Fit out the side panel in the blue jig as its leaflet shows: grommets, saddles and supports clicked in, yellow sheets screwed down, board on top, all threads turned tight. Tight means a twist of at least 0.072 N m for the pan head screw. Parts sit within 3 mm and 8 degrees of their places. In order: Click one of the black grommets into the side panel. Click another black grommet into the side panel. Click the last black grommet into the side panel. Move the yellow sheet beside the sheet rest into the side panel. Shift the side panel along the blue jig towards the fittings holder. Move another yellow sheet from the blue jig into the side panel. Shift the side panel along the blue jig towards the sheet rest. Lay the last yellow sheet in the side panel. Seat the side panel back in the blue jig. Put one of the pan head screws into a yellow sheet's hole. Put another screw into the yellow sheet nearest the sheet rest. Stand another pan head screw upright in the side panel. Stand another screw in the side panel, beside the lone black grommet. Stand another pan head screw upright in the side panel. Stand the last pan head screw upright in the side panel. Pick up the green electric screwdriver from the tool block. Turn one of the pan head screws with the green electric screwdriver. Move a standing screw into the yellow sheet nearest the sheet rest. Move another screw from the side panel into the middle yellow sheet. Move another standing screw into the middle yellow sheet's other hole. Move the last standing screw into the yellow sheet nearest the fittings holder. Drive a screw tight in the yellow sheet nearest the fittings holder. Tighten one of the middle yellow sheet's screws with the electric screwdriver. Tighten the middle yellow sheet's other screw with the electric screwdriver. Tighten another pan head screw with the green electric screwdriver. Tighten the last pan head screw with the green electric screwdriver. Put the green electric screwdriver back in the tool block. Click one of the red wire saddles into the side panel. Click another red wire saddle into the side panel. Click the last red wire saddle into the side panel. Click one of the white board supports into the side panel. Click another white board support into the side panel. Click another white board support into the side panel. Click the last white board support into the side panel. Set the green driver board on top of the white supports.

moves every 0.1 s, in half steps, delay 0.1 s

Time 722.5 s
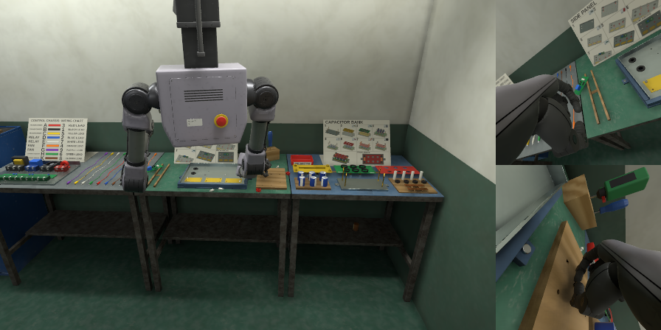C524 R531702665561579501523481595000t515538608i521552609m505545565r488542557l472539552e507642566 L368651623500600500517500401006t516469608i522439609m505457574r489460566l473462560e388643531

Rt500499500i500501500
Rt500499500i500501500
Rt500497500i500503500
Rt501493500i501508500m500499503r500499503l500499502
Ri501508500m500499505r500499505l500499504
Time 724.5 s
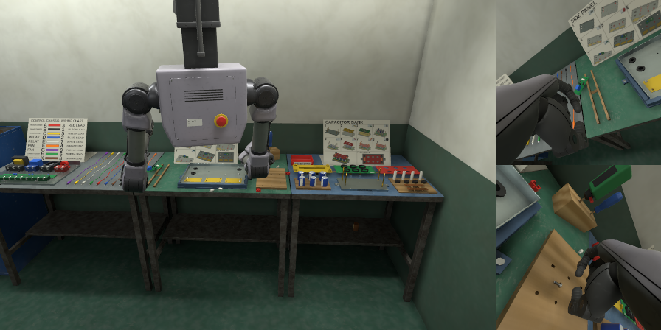C524 R531694665535594501525490596008t516530608i522563610m505543574r489540566l473538559e512643560 L368651623500600500517500401006t516469608i522439609m505457574r489460566l473462560e387643531

R508502494497494536500
R507502496497494536500
R507502498497496536500
R505504497497496534500
R505502497497496534500
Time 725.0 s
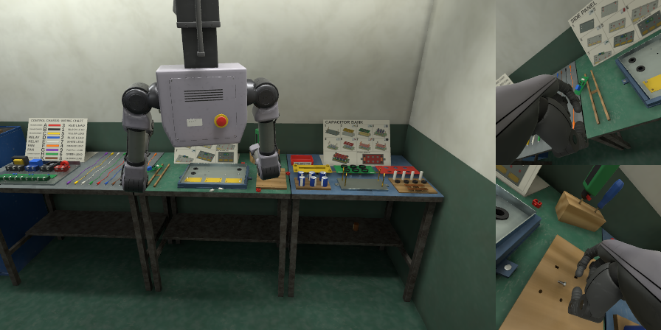C524 R531695663501600499521501598008t516530608i522563610m505543574r489540566l473538559e525643559 L368651623500600500517500401006t516469608i522439609m505457574r489460566l473462560e387643531

R507502496497496536500
R507504498497494536500
R507504498497494536500
R507504498497496534500
R505502497499498520500
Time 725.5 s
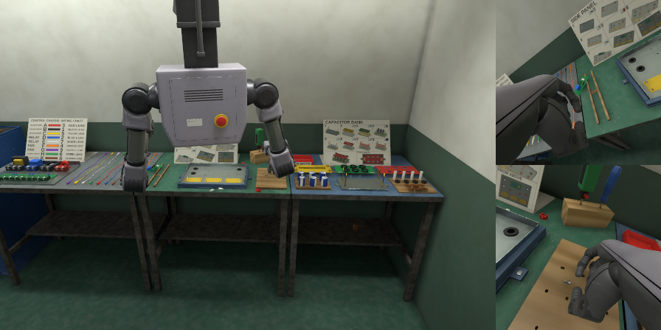C524 R532696662469595495514510598008t516530608i522563610m505543574r489540566l473538559e540640559 L368651623500600500517500401006t516469608i522439609m505457574r489460566l473462560e387643531

R502502499500500508500
hold
hold
R495506505500516500500
R489514512500530500500t500501501
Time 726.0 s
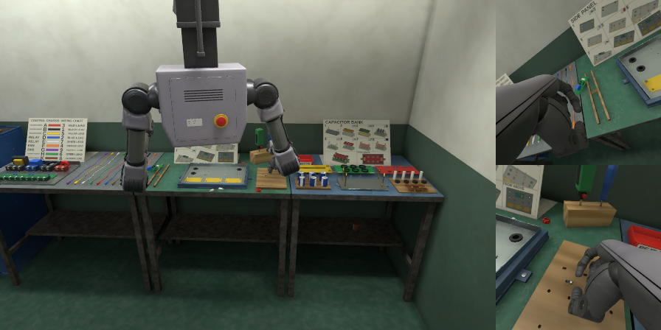C524 R532696662460591494513511599008t516530608i522563610m505543574r489540566l473538559e544639560 L367651623500600500517500401006t516469608i522439609m505457574r489460566l473462560e387643531

R485522511500532500500
R487522511501528498500t500501500
R494526507501518498500
R497528503
R500518500
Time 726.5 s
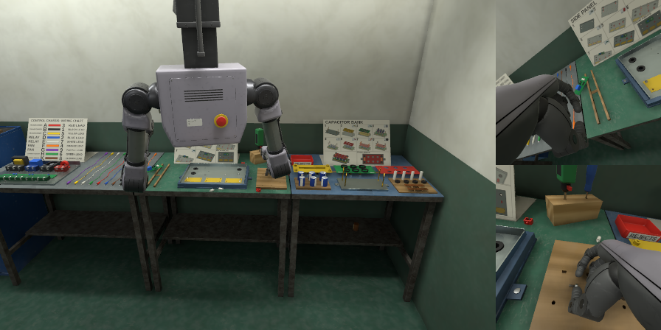C524 R529702665460592504536512592007t516531609i522563610m505543574r489540566l473538559e535642559 L367651623500600500517500401006t516469608i522439609m505457574r489460566l473462560e388643531

R500504500
hold
hold
R500504500
R500506500
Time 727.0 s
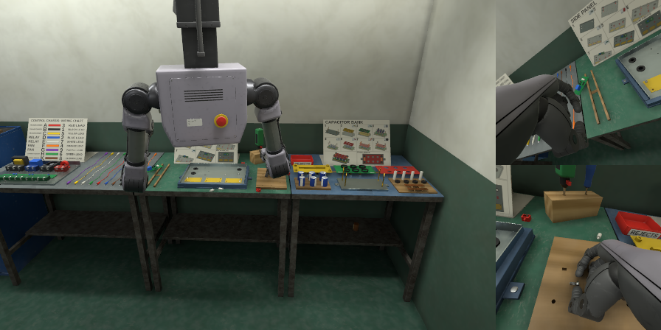C524 R529704665460592505537511592007t516531608i522563610m505543574r489540566l473538559e534642560 L368651623500600500517500401006t516469608i522439609m505457574r489460566l473462560e388643531

R498506499
R498506499
R499506498
Ri500500501
Rt500501500i500499501
Rt500504500i500496501
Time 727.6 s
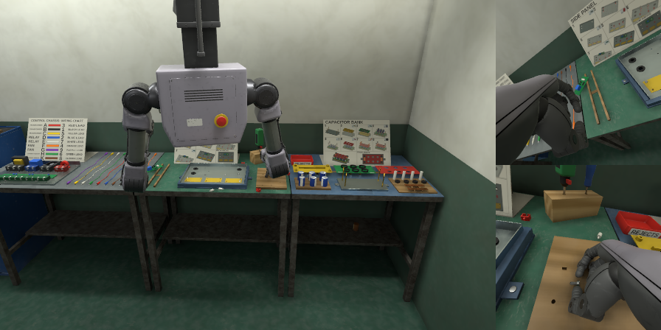C524 R529705665460592505537511592006t516531608i522562609m505543574r489540566l473538559e533642560 L368651623500600500517500401006t516469608i522439609m505457574r489460566l473462560e388643531

hold
Rt500504500i500495500
Rt500503500i500495500
Ri500495500
Rt500503500i500495500
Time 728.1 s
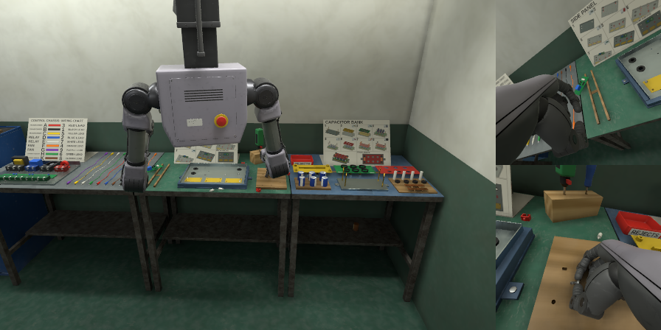C524 R529705666460592505537511592000t516536608i522556610m505543574r489540566l473538559e533642560 L368651623500600500517500401006t516469608i522439609m505457574r489460566l473462560e388643531

Rt500500499i500499499
Rt500501499i500498498m500500498r500500498l500500498
Rm500500497r500500497
Rt500503499i500497499m500500497r500500497l500500497
Rm500500497r500500497
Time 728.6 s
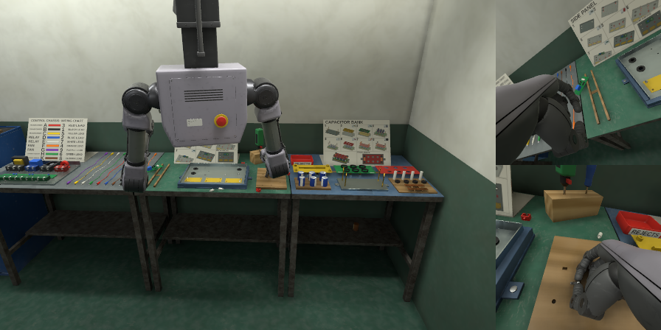C524 R529705665460592505537511592000t516536608i522555609m505543572r489540564l473538558e533642560 L368651623500600500517500401006t516469608i522439609m505457574r489460566l473462560e388643531

hold
R501502498t500502500m500500497r500501498l500501498
R501494498
R500484500
R501468502
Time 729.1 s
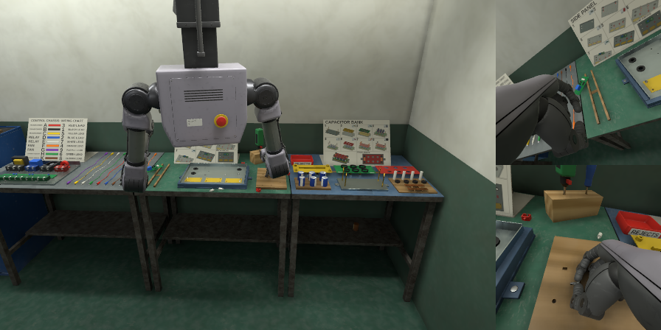C524 R529704665460592505537511592000t516536608i522554609m505543568r488541561l473539554e534642560 L368651623500600500517500401006t516469608i522439609m505457574r489460566l473462560e388643531

R501458502i500498499
R500470500
Rm500500501
hold
hold
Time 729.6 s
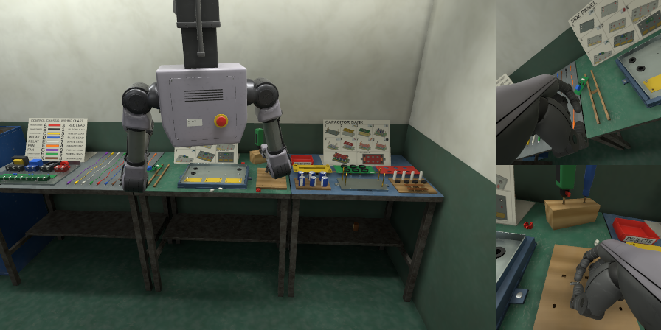C524 R529697665460592505537511592000t516536608i522554609m505543568r488541561l473539554e535642559 L368651623500600500517500401006t516469608i522439609m505457574r489460566l473462560e387643531

R502462501
R500430500
R502448501
hold
hold
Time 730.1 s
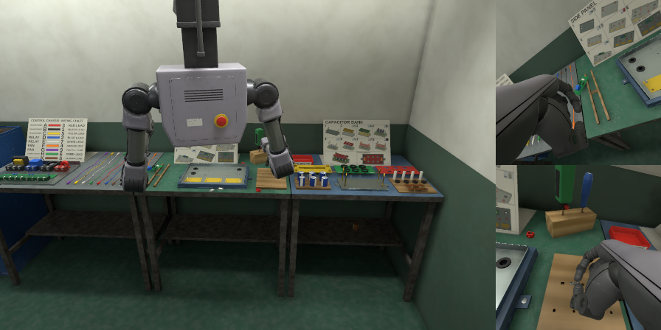C524 R529687665460592505537511592000t516536608i522554609m505543568r488541561l473539554e538641558 L368651623500600500517500401006t516469608i522439609m505457574r489460566l473462560e387643531

hold
B500500501
B502506510
B506518526
B509530543
B511538556
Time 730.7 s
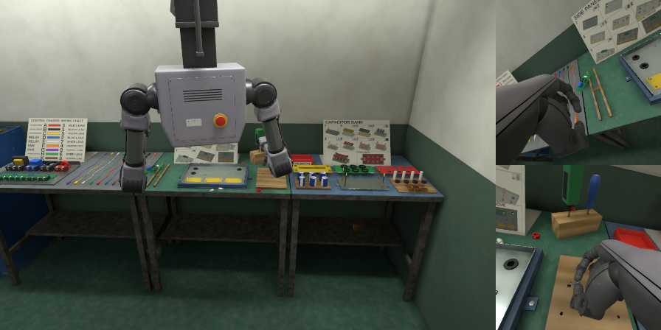C524 R522687668460592503533511594000t515536608i522554609m505543568r488541561l473539554e533641561 L362651620500600500520500402006t516469608i522439609m505457574r489460566l473462560e384643529

B512541561
R501500498 B512540560
B510535552
B508527539
B504514521
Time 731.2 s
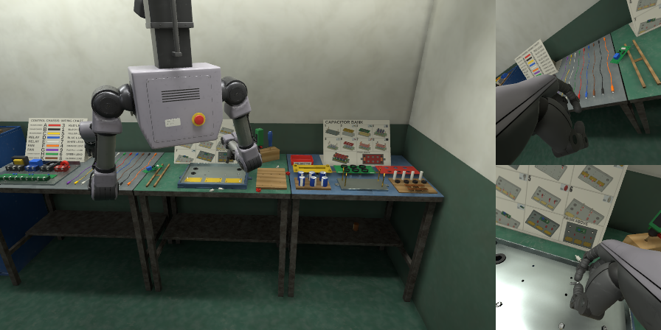C524 R465687679460592495512511599000t515536608i522554609m505543568r488541561l473539554e501641577 L320651597500600500541500409006t516469608i522439609m505457574r489460566l473462560e362643513

hold
hold
hold
hold
hold
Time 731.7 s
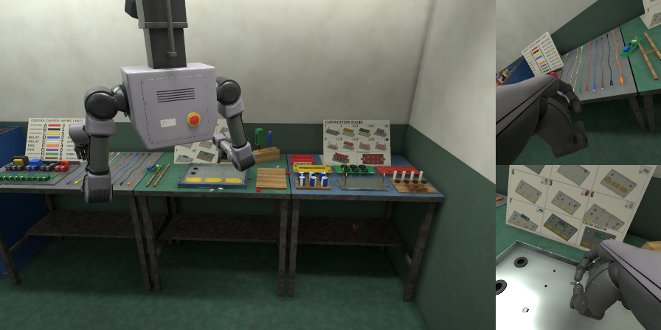C524 R457687679461592493509511599000t515536608i522554609m505543568r488541561l473539554e496641579 L314651592500600500544500410006t516469608i522439609m505457574r489460566l473462560e359643510

hold
hold
hold
R506502500502498484500
R513506499502498469500
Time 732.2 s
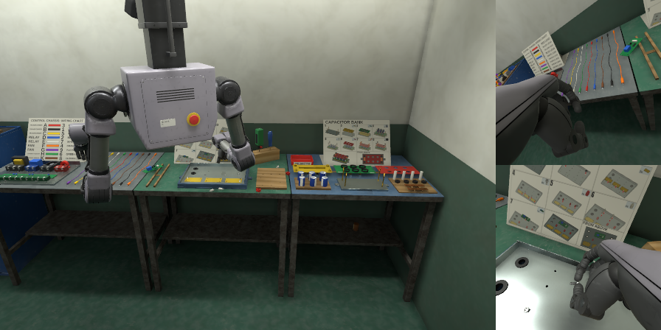C524 R456687679460592493509511599000t515536608i522554609m505543568r488541561l473539554e496641579 L314651592500600500544500410006t516469608i522439609m505457574r489460566l473462560e359643510

R511508497501498463500
R511508497501498463500
R513508499503496464500
R515508500504496462500
R513510497502498461500
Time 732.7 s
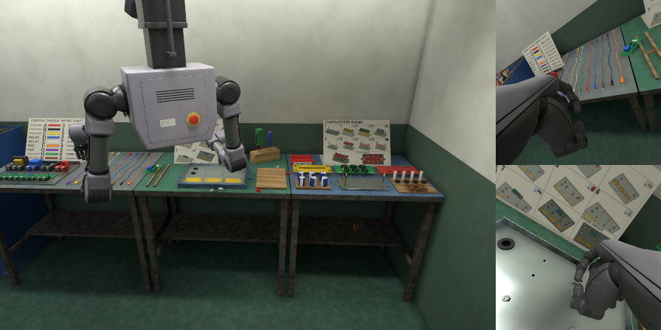C524 R461689679491599495509506599000t515536608i522555609m505543568r488541561l473539554e486642578 L314651592500600500544500410006t516469608i522439609m505457574r489460566l473462560e359643510

R511510497501498463500t501503499i500497499m500500499
R513510499503496464500r500500499
R513510499503496466500
R511516499502498469500t501502499
R509524498502498476500
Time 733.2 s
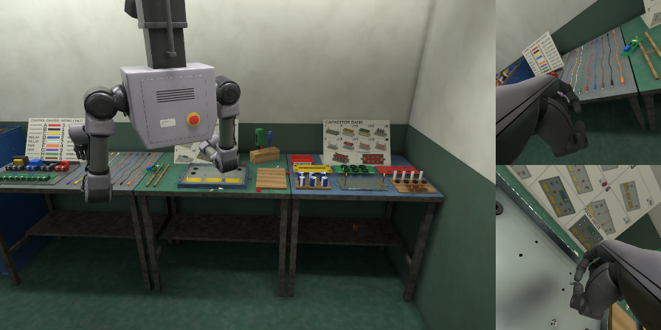C524 R466692678526597497507501600000t516537608i522555610m505543567r488541560l473539554e476643578 L314651592500600500544500410006t516469608i522439609m505457574r489460566l473462560e359643510

R505528497502498486500
R502526499
R500514500
R500504500
hold
